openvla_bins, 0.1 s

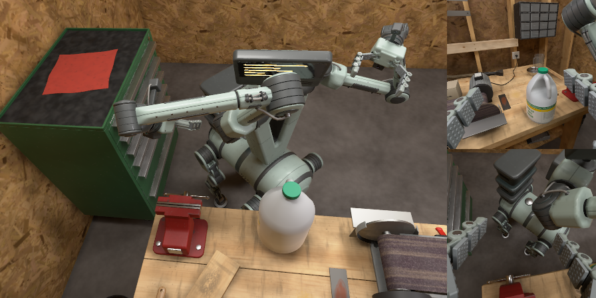R -121 -86 838, 31 -9 95, 91 31 -27, 100. L 417 -178 809, -47 76 -45, -88 -45 17, 116. Camera 1780, -6 -60 -80

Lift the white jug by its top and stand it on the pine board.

133 121 131 134 135 139 211 128 128 128 128 128 128 255
